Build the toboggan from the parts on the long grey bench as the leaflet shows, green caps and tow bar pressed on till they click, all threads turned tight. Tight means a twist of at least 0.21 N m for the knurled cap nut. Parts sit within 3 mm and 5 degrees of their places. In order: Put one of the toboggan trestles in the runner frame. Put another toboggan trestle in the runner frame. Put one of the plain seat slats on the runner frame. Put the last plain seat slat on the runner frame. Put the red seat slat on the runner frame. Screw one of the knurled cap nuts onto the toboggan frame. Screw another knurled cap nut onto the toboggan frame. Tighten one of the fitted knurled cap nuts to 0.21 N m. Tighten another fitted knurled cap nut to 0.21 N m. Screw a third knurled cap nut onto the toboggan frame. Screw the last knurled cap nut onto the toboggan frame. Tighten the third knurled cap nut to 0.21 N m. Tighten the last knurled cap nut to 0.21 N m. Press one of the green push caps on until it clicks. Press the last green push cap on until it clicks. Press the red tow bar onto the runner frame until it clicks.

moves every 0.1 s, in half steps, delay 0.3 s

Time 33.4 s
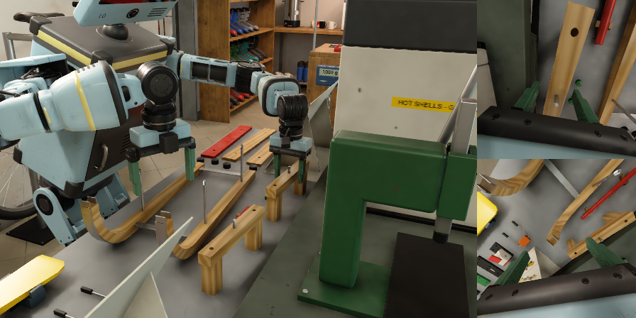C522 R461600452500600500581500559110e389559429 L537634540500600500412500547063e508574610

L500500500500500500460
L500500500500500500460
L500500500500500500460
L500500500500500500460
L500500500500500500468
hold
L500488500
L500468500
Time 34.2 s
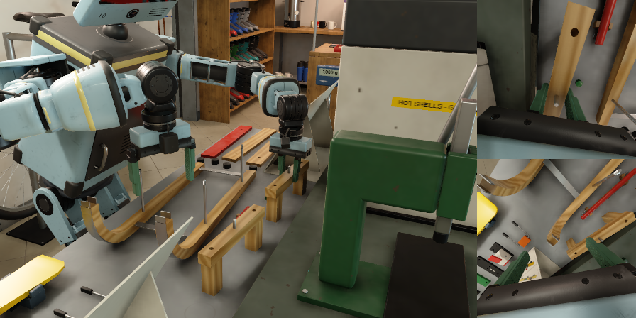C522 R461600452500600500581500559110e389559429 L537634540500600500412500547032e508574610

L500440500
L497414502500504500500
L489408509500512500500
L474422519500524500500e505458527
L464446525500534500500
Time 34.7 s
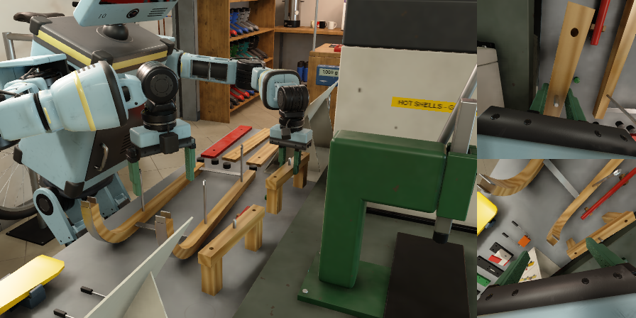C522 R461600452500600500581500559110e389559429 L537626540500600500412500548032e508571611

L463462528500538500500
L463472528501536502500
L462474526501536502500
L461476527501538502500
L463476528500538500500
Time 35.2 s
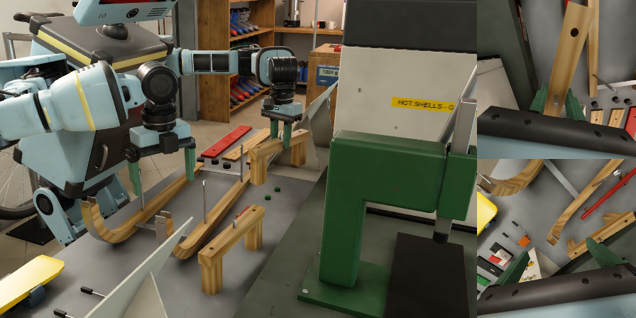C522 R461600452500600500581500559110e389559429 L529609546501600500428501569032e510563618

L462474526500536500500
L461474527501536502500e499484529
L462474526501536502500
L462474526500536500500
L462474526500536500500
